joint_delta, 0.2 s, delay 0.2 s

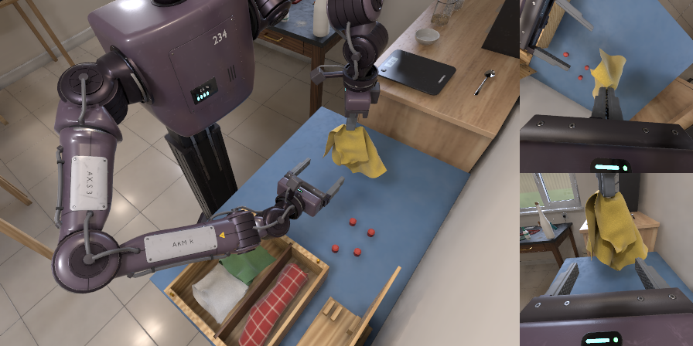R joints 68 40 -111 106 6 25 56, 370 103 237, -10 98 -16, 99 10 0, 92. L joints 143 46 -132 131 -67 25 -155, 371 197 339, 0 0 -100, -61 79 0, 2. Torso joints 820. Base. Camera 651 -292 901, -48 34 -80, 69 72 -10

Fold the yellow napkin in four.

R491472509485500484503515 L501500500501500500500498 B500500500
